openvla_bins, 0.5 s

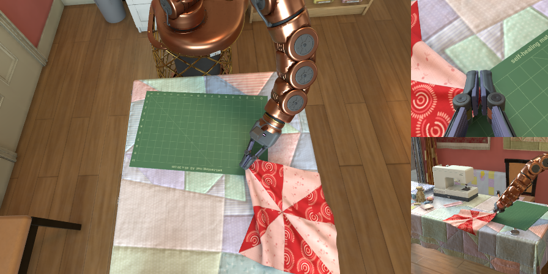R 121 78 730, -44 82 37, -76 -56 33, 2. Camera 759, -7 -41 -91

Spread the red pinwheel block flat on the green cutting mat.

78 79 157 143 140 127 13
